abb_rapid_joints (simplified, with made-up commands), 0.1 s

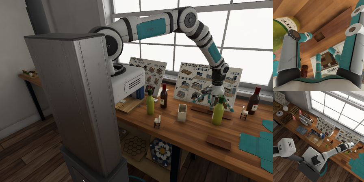R joints 30 74 63 0 43 -32, 627 -328 70, 0 0 -100, 100 3 0, 68, tips 0 -42 147, 112 -36 130, 25 34 147, -25 34 146, -111 -36 131. Torso joints 867. Base. Camera -320 -431 614, 71 55 -45, 59 -81 -6
MoveAbsJ [30.0,74.2,63.1,-0.1,42.7,-31.8], v10, fine, tool0;
g_MoveTo 68.4;
Set_thumb [0.0,-42.2,147.0];
Set_index [111.9,-36.3,130.1];
Set_middle [24.9,34.0,146.9];
Set_ring [-25.1,33.9,146.5];
Set_little [-111.4,-36.2,130.5];
Set_torso [867.0];
Set_base [0.0,0.0,0.0];

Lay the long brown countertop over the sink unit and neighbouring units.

MoveAbsJ [30.0,74.6,62.7,-0.1,42.6,-31.8], v20, fine, tool0;
g_MoveTo 68.1;
Set_thumb [0.0,-41.7,146.9];
Set_index [114.0,-37.0,127.9];
Set_middle [25.0,34.1,146.8];
Set_ring [-24.8,33.3,146.4];
Set_little [-113.8,-36.8,128.2];
Set_base [0.0,-0.2,0.0];
